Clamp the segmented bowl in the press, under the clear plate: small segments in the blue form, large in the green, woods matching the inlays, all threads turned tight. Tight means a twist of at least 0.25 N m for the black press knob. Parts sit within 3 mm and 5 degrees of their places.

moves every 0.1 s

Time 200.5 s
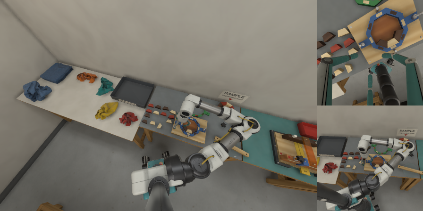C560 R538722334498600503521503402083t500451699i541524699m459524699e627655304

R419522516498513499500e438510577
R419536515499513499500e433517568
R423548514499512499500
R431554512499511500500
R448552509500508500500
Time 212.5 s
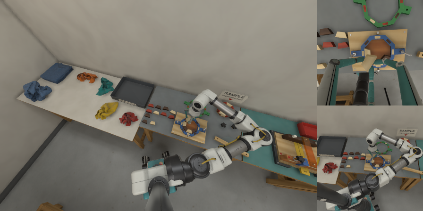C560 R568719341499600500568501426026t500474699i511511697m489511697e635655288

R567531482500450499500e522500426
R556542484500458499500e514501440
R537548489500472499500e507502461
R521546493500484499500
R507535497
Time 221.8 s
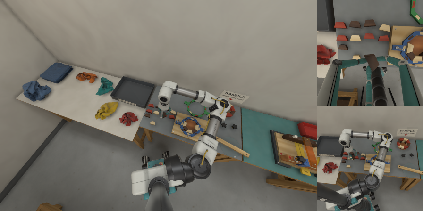C560 R512714352499600500563501422027t500483697i524515700m486503697e599653333

R579499498500549499500
R580500498500548499500i482485493m509503498
R580504498499548499500
R580514498499548499500
R577525498500547499500m509504498
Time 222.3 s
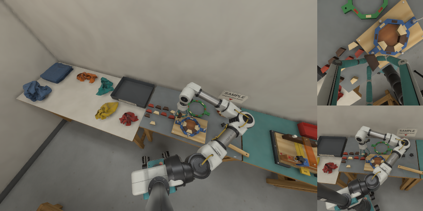C560 R543715352499600500503500400027t500483697i525514700m486504696e624654309

R568539498500542499500
R556549499500535499500
R537551499500523499500
R520547499500512499500
R507534499
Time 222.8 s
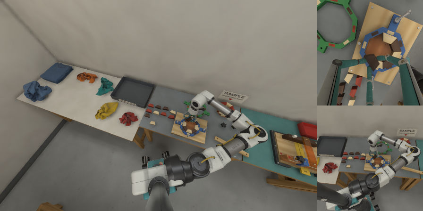C560 R568736351500600500451499413027t500483697i526513700m487505696e633658291

R501521498
R499509498i480486493m509504498
R499502499501500500500
Ri479489493m507498498
hold
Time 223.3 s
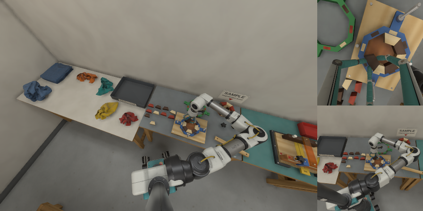C560 R569741351500600500450500413027t500483697i526513700m487505696e633659291

hold
R498500500498502499500i481488494m509501498
R497502501496505497500
R496507502494506496500i483486494m510502498
R496512502493506495500
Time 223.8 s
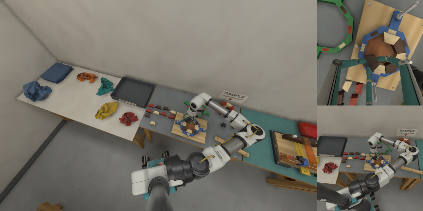C560 R569742352502600496446498416027t500483697i524515699m486503696e632660294

R497515501495504497500
R497515500
R496511500e498500504
R494505501i482486494m509503498
R493501503
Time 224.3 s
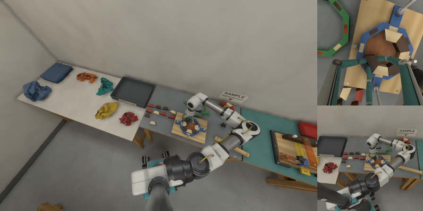C560 R568748352505600491443496418027t500483697i525514700m487503696e629661299

R494500502
R496501501
R498501500
hold
Ri478490494m507499498
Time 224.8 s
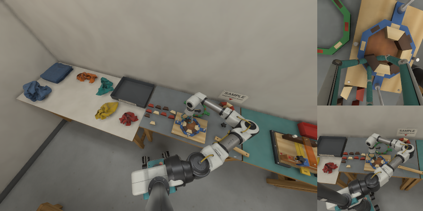C560 R567748353505600492443496418027t500483697i526513700m487505696e628661301

R498500499
hold
hold
Rt500502499i482490494m504501499
R498499499t500489502i495498498m491509502
Rt500474503i511507500m476517504
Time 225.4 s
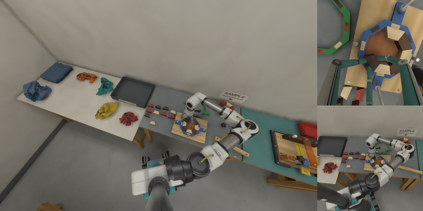C560 R567748353505600492443496418029t500482697i526514700m486505696e628661301

R498497500500501500500t500469503i516510500m472519503
R499495500t500472502i518511500m473517502
R500491499t500481500i509506499m479513500
R499477499t500494500i502502500m485509500
R499460498t500503500i499500500m500499500
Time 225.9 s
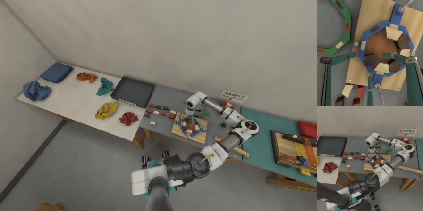C560 R567745353505600492443496418094t500445699i543525699m451529699e628660300

R498444498t500506500m506496500
R496437498
R487441498500498500500t500502500m504498500
R474452497500497500500
R455469495501494501500e484492526
